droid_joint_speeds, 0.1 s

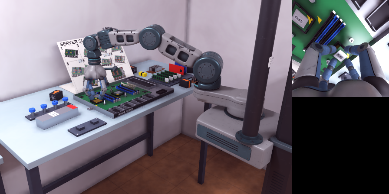R joints -17 -13 58 47 -2 75 -63, 672 319 48, -1 1 -100, -9 100 1, 40, tips 0 -29 157, 29 0 157, 0 30 158, -28 0 157. Torso joints 581. Base. Camera -467 972 584, 70 -60 -39, -65 -76 0

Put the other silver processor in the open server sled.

[0.03, -0.01, -0.01, 0.07, -0.01, -0.07, -0.01, 0.84, 0.000, 0.000, 0.000, 0.000, 0.000, 0.000, 0.000, 0.000, 0.000, 0.000, 0.000, 0.000, 0.000, 0.000, 0.000, 0.00]
